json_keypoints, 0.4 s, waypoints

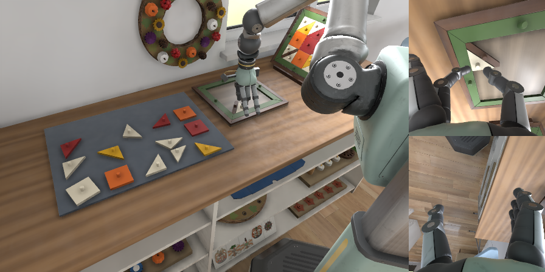R 424 -139 247, -1 -1 -100, 47 88 -1, 126, tips 0 -75 145, 23 74 147, 0 74 147, -23 74 147. L 383 445 58, 1 -1 -100, 86 51 0, 23, tips 0 21 145, 23 -101 131, 0 -19 146, -23 -100 132. Base. Camera -505 401 646, 73 15 -67, 23 -97 3
{"right": {"points": [425.3, -138.2, 366.6, 389.6, -203.5, 247.5, 458.7, -74.8, 245.8], "thumb": [0.0, -75.3, 145.1], "index": [23.0, 73.7, 146.7], "middle": [0.0, 73.7, 146.7], "ring": [-23.0, 73.7, 146.7]}, "left": {"points": [381.7, 446.1, 178.4, 401.2, 455.6, 58.4, 364.3, 434.0, 58.3], "thumb": [0.0, 21.2, 144.7], "index": [23.0, -100.9, 130.7], "middle": [0.0, -19.1, 146.5], "ring": [-23.0, -99.8, 131.8]}, "base": [0.0, 0.0, 0.000]}

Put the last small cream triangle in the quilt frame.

{"right": {"points": [425.0, -137.9, 366.8, 389.2, -203.3, 247.7, 458.3, -74.6, 245.9], "ring": [-23.0, 73.6, 146.8]}, "left": {"points": [256.2, 517.2, 193.0, 275.2, 528.4, 73.1, 239.5, 505.7, 72.8], "thumb": [0.0, 21.1, 144.7], "index": [23.0, -103.1, 128.6], "middle": [0.0, -19.4, 146.5], "ring": [-23.0, -102.9, 128.7]}}
